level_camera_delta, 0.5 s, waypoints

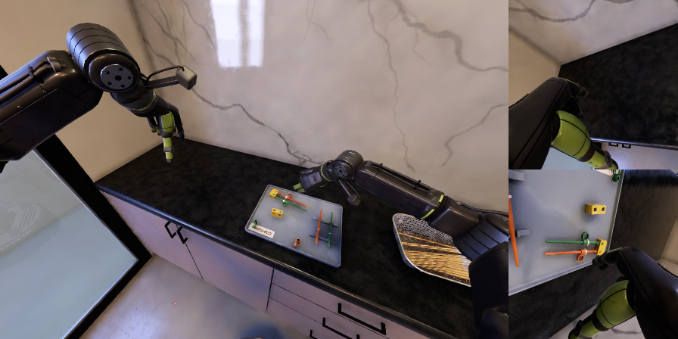R 233 471 502, 30 66 69, -89 46 -5, 96, tips 15 -12 123, 24 105 124, 6 106 125, -10 40 66, -21 39 60. L -204 223 388, 0 100 0, 10 0 -100, 72, tips 15 12 123, 15 -105 124, 6 -44 74, -10 -40 66, -21 -39 60. Base. Camera 606, 0 62 78, 100 0 0

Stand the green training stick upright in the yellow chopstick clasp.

R546546422447542538500t500500500i500500500r500500500l500500500 L500500500500500500501t500500500i500500500m500500501r500500500l501500500 B500500500
